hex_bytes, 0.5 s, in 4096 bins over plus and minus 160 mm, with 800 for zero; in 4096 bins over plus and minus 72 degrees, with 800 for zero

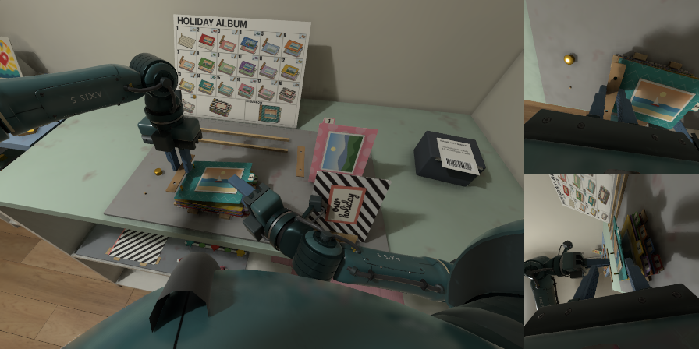R -46 382 292, -61 21 76, 27 96 -5, 48. L -188 391 372, -2 100 -7, 98 0 -19, 20. Base. Head -14 49. Camera 470, 0 75 66, 100 0 0

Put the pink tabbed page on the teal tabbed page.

8598277918008008007E6813879872800800800FFF800800800800800
